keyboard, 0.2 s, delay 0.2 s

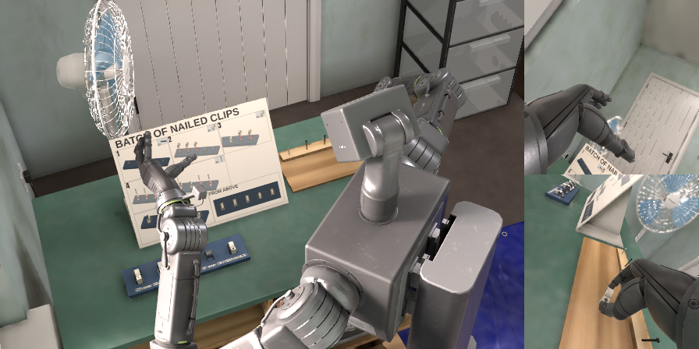R 185 1499 1531, -2 98 -20, -99 0 11, 15, tips 12 20 104, 12 57 105, 5 37 53, -8 34 48, -18 35 44. L -228 1024 1065, 25 5 97, 89 38 -25, 81, tips 13 10 103, 18 -89 104, 3 -89 105, -11 -90 102, -24 -88 86. Base. Camera 1550, -3 72 69, 100 4 0

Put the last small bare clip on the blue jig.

R> a30 r10 s33 e5 x15
